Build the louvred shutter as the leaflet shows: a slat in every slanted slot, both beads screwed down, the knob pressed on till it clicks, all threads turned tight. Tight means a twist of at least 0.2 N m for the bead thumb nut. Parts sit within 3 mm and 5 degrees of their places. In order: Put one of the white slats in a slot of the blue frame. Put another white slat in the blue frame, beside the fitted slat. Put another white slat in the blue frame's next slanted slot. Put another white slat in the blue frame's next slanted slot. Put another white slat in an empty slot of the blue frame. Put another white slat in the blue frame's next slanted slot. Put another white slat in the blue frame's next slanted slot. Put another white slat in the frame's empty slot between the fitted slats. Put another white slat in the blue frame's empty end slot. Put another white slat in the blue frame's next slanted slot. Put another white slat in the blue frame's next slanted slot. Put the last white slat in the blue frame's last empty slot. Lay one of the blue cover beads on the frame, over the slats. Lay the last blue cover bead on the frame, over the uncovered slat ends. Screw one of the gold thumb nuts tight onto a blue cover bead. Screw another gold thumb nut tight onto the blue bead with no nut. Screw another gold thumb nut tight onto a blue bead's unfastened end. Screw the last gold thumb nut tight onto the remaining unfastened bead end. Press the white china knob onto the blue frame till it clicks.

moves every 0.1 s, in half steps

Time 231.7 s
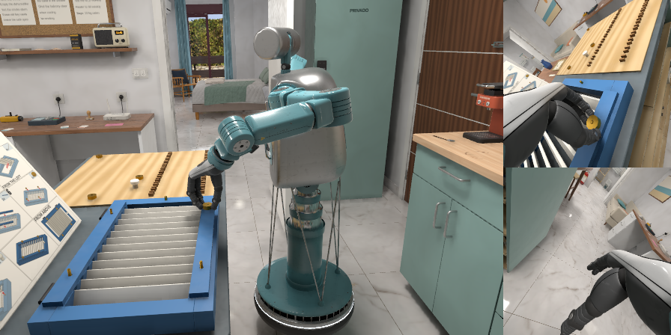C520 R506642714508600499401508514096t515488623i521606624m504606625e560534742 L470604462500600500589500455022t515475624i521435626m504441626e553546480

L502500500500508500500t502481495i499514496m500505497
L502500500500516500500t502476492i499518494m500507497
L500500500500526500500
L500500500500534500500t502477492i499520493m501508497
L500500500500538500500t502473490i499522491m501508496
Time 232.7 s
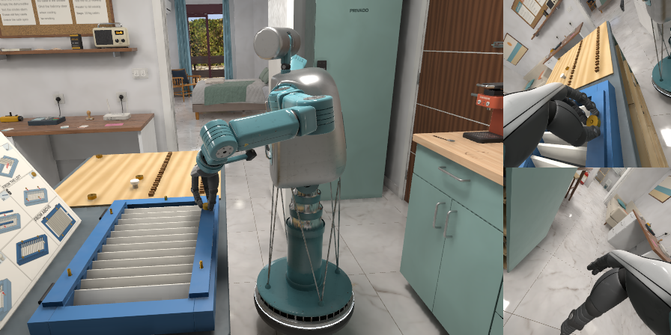C520 R506642714508600499401508514096t515488623i521606624m504606625e560534742 L470604463500600500556500417013t516471624i530443624m504442625e541550476

L502500500500530500500
L500500502500528500500t502468487i494522490
L500500502500520498500
L502500502500514498500
L502500502500510498500
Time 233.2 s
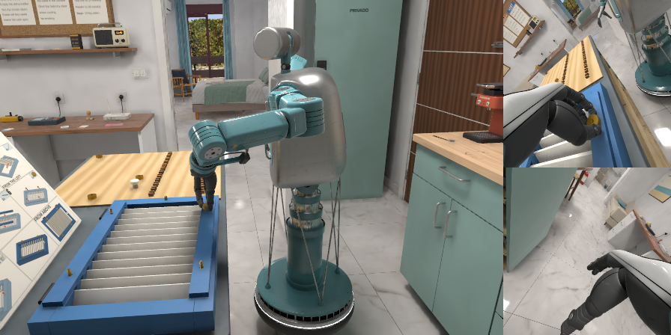C520 R506642714508600499401508514096t515488623i521606624m504606625e560534742 L470604462500600500538500407014t519470624i527439625m504443625e535551476

L502500502500510500500
L504500503500510500500i493524489
L504500503500510498500
L504500503500510498500
L504500503500510498500t498468486
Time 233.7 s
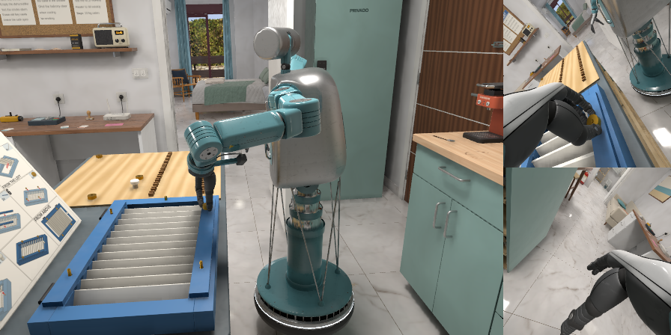C520 R506642714508600499401508514096t515488623i521606624m504606625e560534742 L470604463499600500530501404014t520471624i524438625m504444625e532551476

L504500503500510498500
L504500503498510498500
L504500503498510498500
L504500503500512500500t496468486m501509495
L504500501500520500500
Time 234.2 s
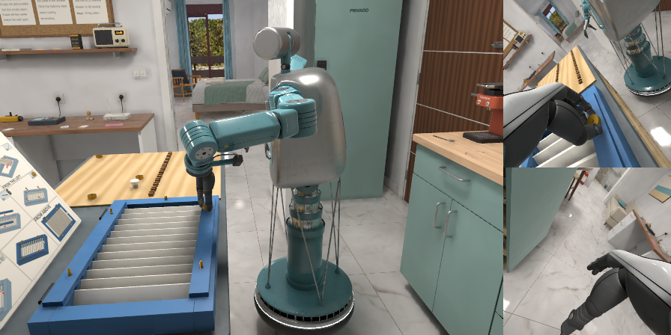C520 R506642714508600499401508514096t515488623i521606624m504606625e560534742 L470604463499600500521500402014t521471624i523438625m504445624e530551475

L504500501500524498500t494468486
L504500503500518498500
L504500503500512498500
L504500501500510498500
L504500501500510498500t493469486
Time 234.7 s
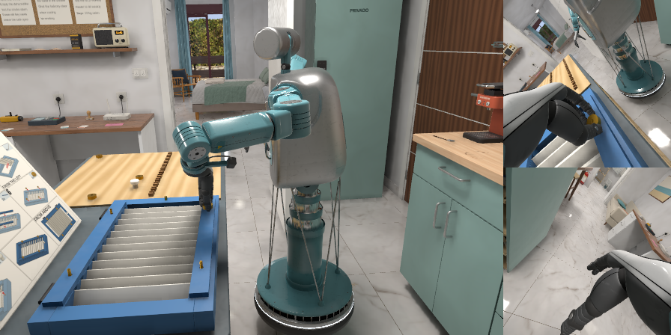C520 R506642714508600499401508514096t515488623i521606624m504606625e560534742 L470604463500600501507501400014t521470624i523438626m503445624e526552475

L504500503498510500500
L504500503498508500500
Lt491469486
L504500501500502498500
hold
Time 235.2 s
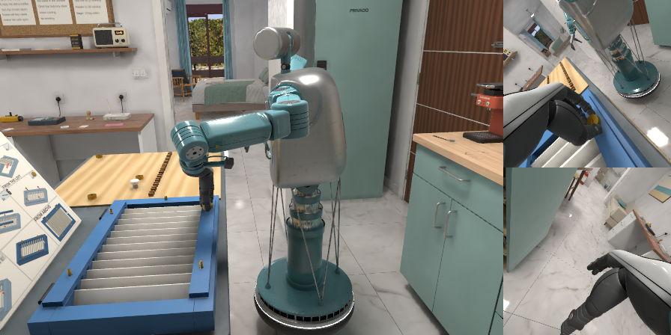C520 R506642714508600499401508514096t515488623i521606624m504606625e560534742 L470604463499600500502500400014t520471624i523438626m503445624e525552475

hold
L500500500500500500500
hold
Lt505472489i497526488
hold
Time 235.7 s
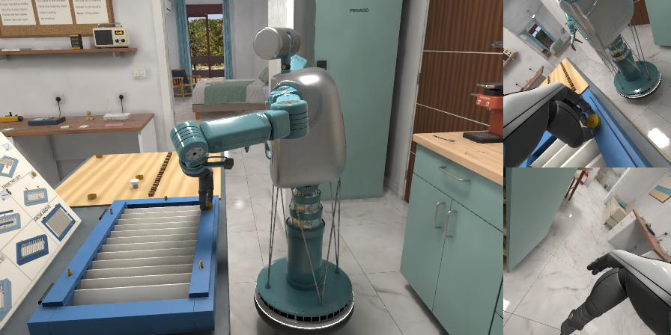C520 R506642714508600499401508514096t515488623i521606624m504606625e560534742 L470604463499600501502501400012t508468622i522438625m504445624e525552475

L500500500500500500500
Lt506472489
hold
Lt507472488m501507496
Lt506475491i499523490m501506497
L502500498t502489497i499510497m500502499
L504498499498500498500t499500500i500499500m500499500
L507498497498498498500t500501500
Lt500502500i500499500m500498500
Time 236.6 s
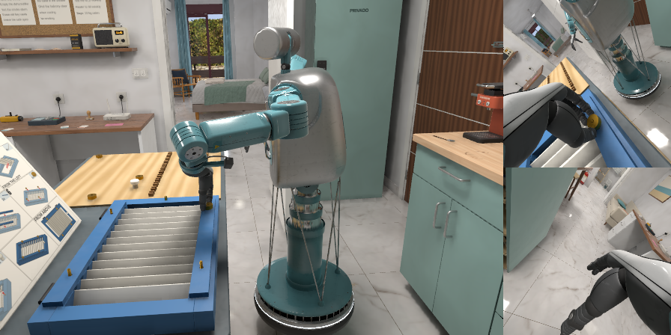C520 R506642714508600499401508514096t515488623i521606624m504606625e560534742 L470604463500600500503500400015t509470623i521435626m503444624e525552475

L507500497500496500500t500502500i500499500m500498500
Lt500505500i499497500m500495500
Lt503507501i499493499m500488500
Lt505505501i500493499m501485500
Lt505503501i500496499m501486499
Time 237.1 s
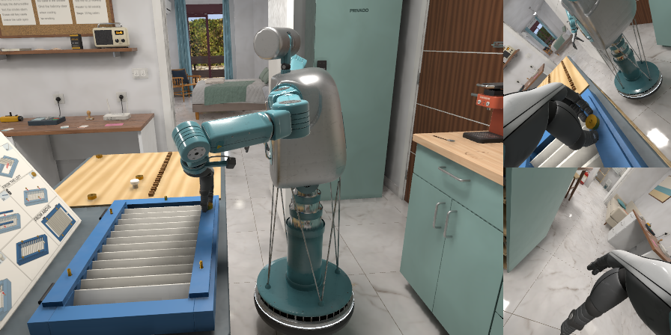C520 R506642714508600499401508514096t515488623i521606624m504606625e560534742 L471604462500600500505500400030t511476623i521429625m503433625e526552475

Li501500500m501495501
Lt502500501m500501501
hold
L500498500i500501500
L500490500500494500500
